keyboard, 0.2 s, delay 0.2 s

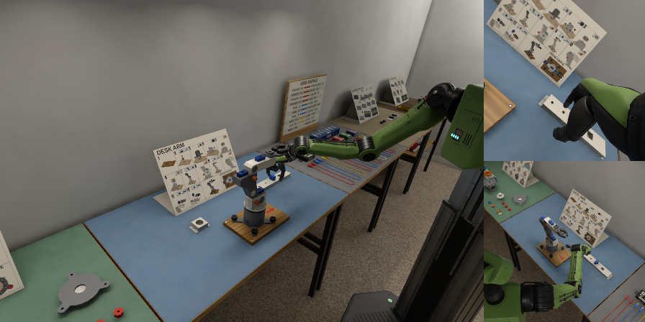R 205 720 1238, 1 100 2, -81 -1 59, 31, tips 15 15 124, 15 78 125, 6 44 74, -10 40 66. Base. Camera 826, 3 46 89, 100 -6 0

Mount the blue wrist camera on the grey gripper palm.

> a1 s1 x1 B 23 -1 -3.9
